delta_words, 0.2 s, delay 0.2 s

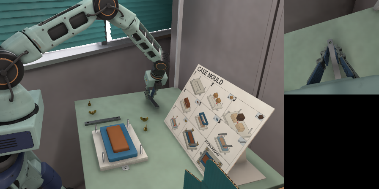R 37 523 1115, -16 83 53, 95 -1 30, 19. Base. Camera 568, 0 42 91, 100 1 0

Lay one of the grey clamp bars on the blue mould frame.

R right 4 up 54 near 53 cw 14 close 19
